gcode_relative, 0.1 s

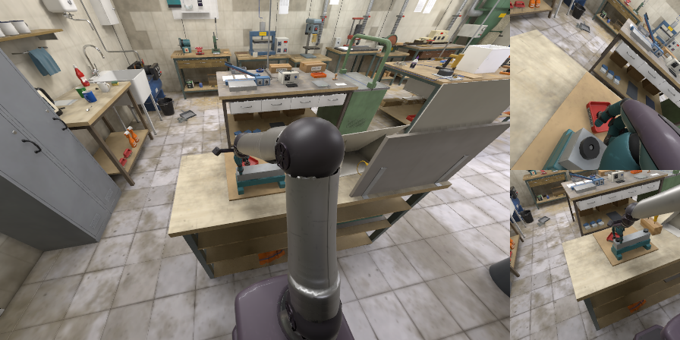R 621 100 159, 0 0 -100, 100 3 0, 45, tips 15 5 124, 15 89 125, 7 43 74, -10 40 65, -21 39 59. Base. Camera 24 139 708, 71 -14 -69, -19 -98 0

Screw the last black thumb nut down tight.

G91 G1 X-12.7 Y-3.8 Z13.0 A0.0 B0.0 C-4.7 S47.5
